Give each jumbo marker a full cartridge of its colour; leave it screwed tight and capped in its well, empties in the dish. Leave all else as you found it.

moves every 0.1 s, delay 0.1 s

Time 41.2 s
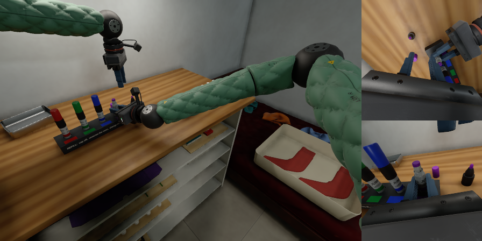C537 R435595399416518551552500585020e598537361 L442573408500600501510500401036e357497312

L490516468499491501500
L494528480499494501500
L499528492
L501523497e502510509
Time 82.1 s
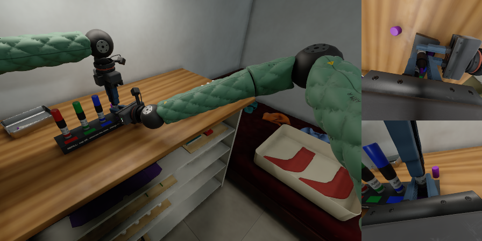C537 R435595399416517551552500585020e598538361 L438587397500600500578500438024e344531314

L501497498500493500500
L501497499500475500500e503498503
L501497499500456500500
L501498499500447500500e504495503
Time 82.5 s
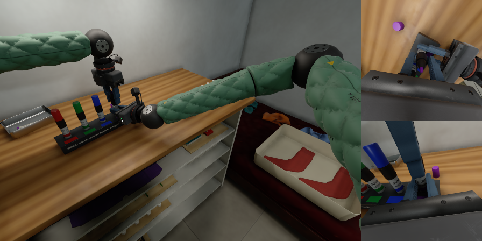C537 R435595399416517551552500585020e598538361 L438586397500600500595500468034e344530313

L501499499500445500500
L501498499500444500500e504495503
L501499499500445500500
L501498499500445500500e504495503
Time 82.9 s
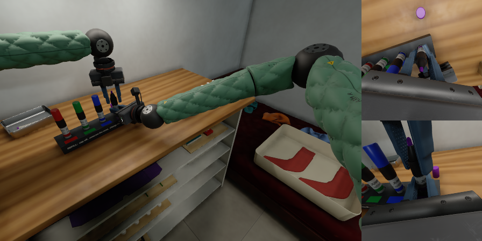C537 R435595399416518551552500585020e598537361 L438586397500600500593500537034e344527313

L500499499500445500500
L500498499500445500500e504496503
L501498499500445500500
L501498499500446500500e505495504
